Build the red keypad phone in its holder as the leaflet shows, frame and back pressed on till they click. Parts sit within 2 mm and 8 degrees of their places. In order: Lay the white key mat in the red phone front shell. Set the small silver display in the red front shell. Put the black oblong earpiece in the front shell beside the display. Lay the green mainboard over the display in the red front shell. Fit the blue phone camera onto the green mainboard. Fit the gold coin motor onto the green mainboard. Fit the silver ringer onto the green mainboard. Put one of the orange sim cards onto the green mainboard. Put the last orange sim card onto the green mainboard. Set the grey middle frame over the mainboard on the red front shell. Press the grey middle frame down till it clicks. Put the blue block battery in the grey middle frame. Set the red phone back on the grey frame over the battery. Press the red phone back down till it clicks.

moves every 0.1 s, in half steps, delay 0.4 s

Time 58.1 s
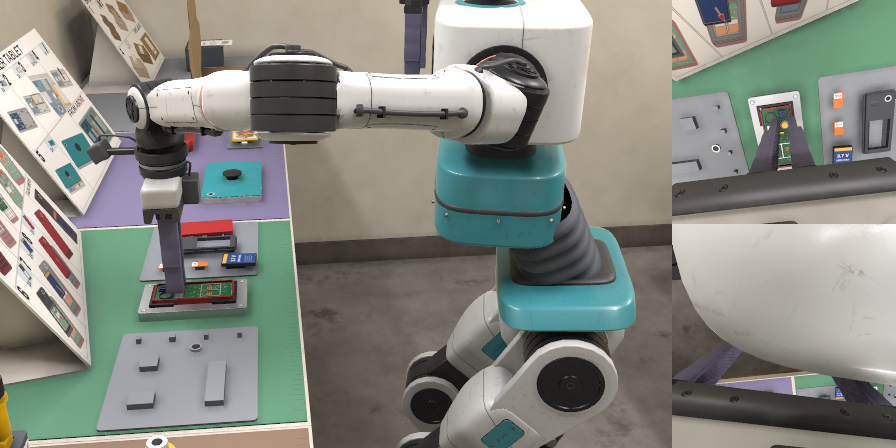C524 R533580579500600500482500402128e527524653 L441636501500600500492500600015e488552445

L518492445500438500500
L520496441500432500500e538498459
L522502440499432498500e539500461
L522504440499432498500e538508464
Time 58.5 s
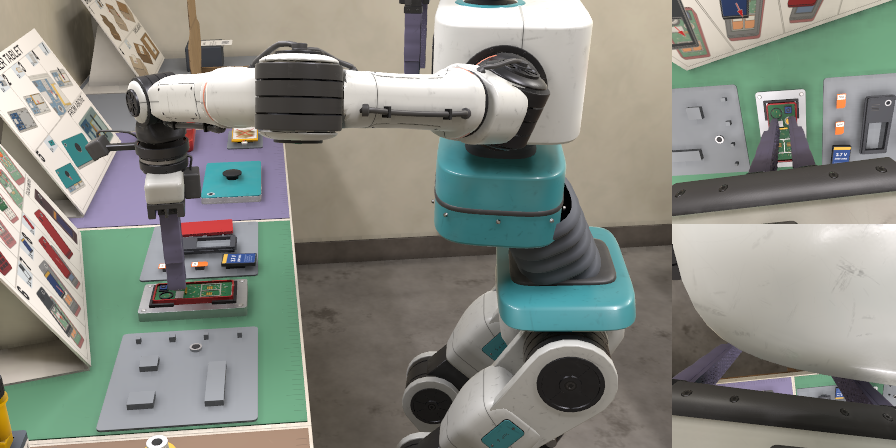C524 R533580579500600500482500402128e527524653 L442633499500600500484500599016e491551442

L522506440499432498500e542514462
L520510441500432500500e542516464
L521514443500434500500e539514470
L516516455499448498500
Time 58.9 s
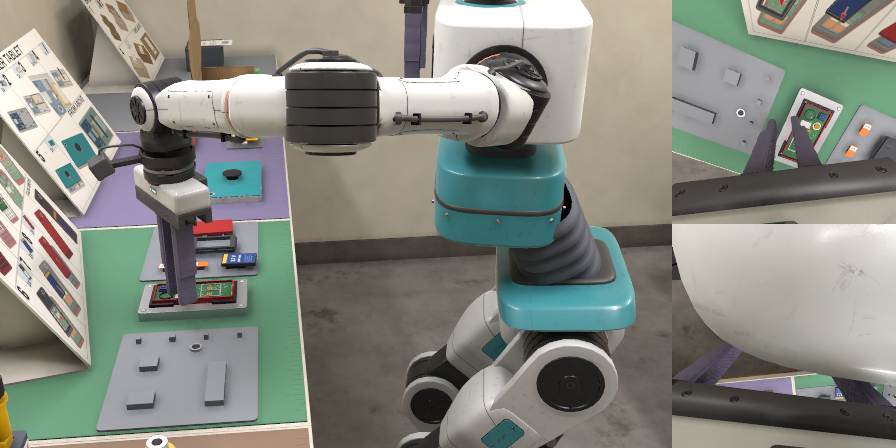C524 R533580579500600500482500402128e527524653 L447632485500600500436500577024e499551433

L511514468499464498500
L507514483497480499500
L503512496
hold
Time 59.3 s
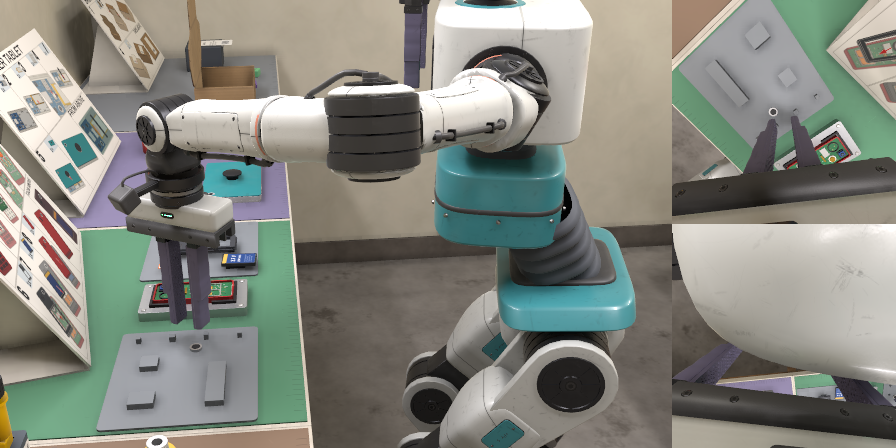C524 R533580579500600500482500402128e527525653 L451634472500600501406500535024e508555424

hold
hold
L500508500
L500514500
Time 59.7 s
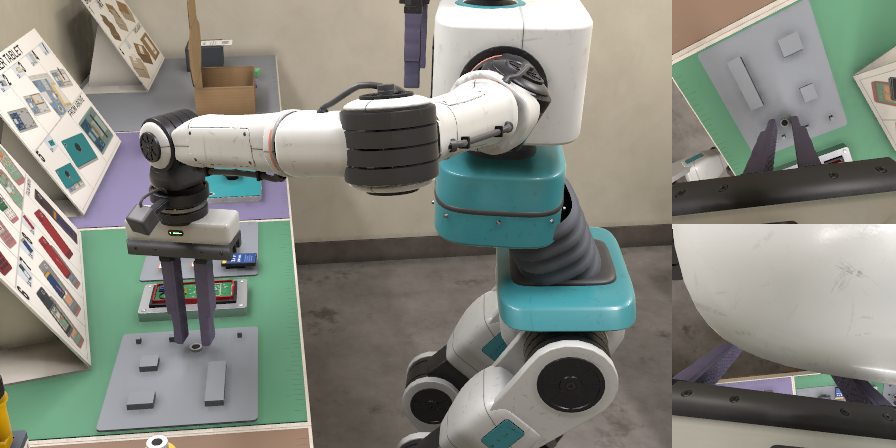C524 R533580579500600500482500402128e527525653 L453637468500600500402500518024e511556423

L500512500
L500508500
hold
L500502500
